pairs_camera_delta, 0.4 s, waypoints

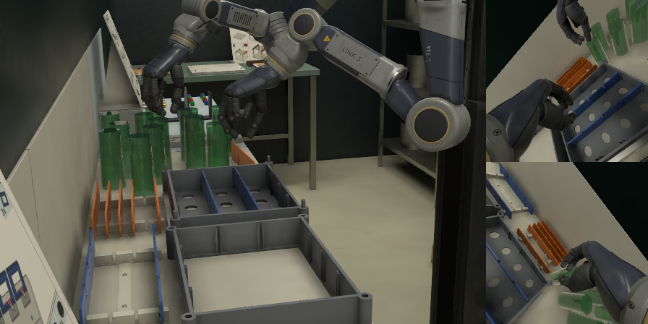R -166 -117 1408, 6 95 29, -85 21 -49, 14, tips 15 32 125, 24 61 125, 6 61 125, -10 40 66, -21 39 60. L -1 -61 1284, -7 97 25, 100 6 2, 15, tips 15 -32 124, 24 -62 125, 6 -61 125, -10 -40 65, -21 -39 59. Base. Camera 475, -3 -96 -27

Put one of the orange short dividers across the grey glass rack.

R: position x=-18 y=+76 z=-77 rotation rx=+0.8 ry=+18.0 rz=+4.7 grip=-1 thumb thumb_x=+0 thumb_y=+0 thumb_z=+0 index index_x=+0 index_y=+0 index_z=+0 middle middle_x=+0 middle_y=+0 middle_z=+0 ring ring_x=+0 ring_y=+0 ring_z=-1 little little_x=-1 little_y=+0 little_z=+0 | L: position x=-2 y=+12 z=-119 rotation rx=+0.9 ry=+20.5 rz=+3.5 grip=-1 thumb thumb_x=+0 thumb_y=-1 thumb_z=+0 middle middle_x=+0 middle_y=+0 middle_z=+0 ring ring_x=+0 ring_y=-1 ring_z=+0 little little_x=+0 little_y=+0 little_z=+0 | base forward=+0 left=+0 turn_left=+0.0
